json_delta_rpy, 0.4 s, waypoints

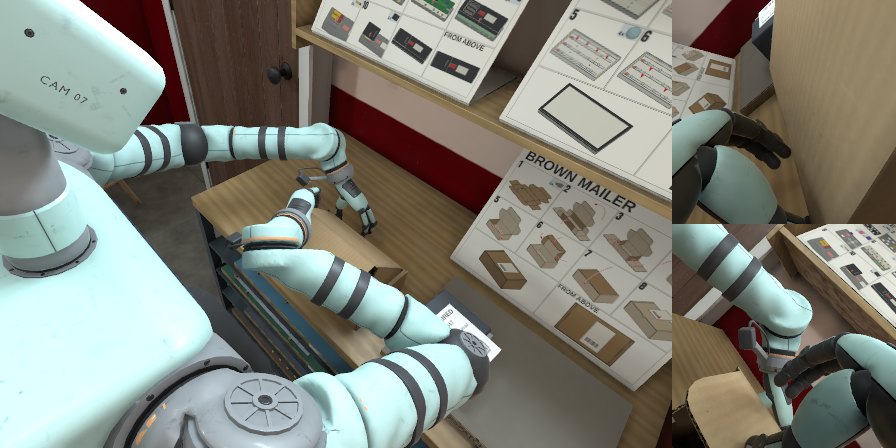R 374 49 1039, 44 23 -87, 77 40 50, 44, tips 12 11 105, 18 68 105, 3 67 105. L 518 48 911, -6 -7 -100, -17 98 -6, 55, tips 13 -6 104, 18 -73 105, 3 -73 105. Base. Camera 43 -311 1536, 52 45 -72, 71 -70 7

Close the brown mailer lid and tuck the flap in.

{"right": {"position": {"x": -3.8, "y": -0.6, "z": -35.9}, "rotation": {"roll": 2.8, "pitch": -5.3, "yaw": -0.1}, "grip": 0.55, "thumb": {"thumb_x": 0.6, "thumb_y": -0.3, "thumb_z": 0.0}, "index": {"index_x": -0.4, "index_y": 0.9, "index_z": -0.4}, "middle": {"middle_x": 0.0, "middle_y": 0.1, "middle_z": 0.0}}, "left": {"position": {"x": 0.4, "y": -0.1, "z": -0.2}, "grip": 0.69, "thumb": {"thumb_x": 0.1, "thumb_y": 0.3, "thumb_z": 0.0}, "index": {"index_x": 0.0, "index_y": -0.2, "index_z": 0.0}, "middle": {"middle_x": 0.0, "middle_y": -0.2, "middle_z": 0.0}}}
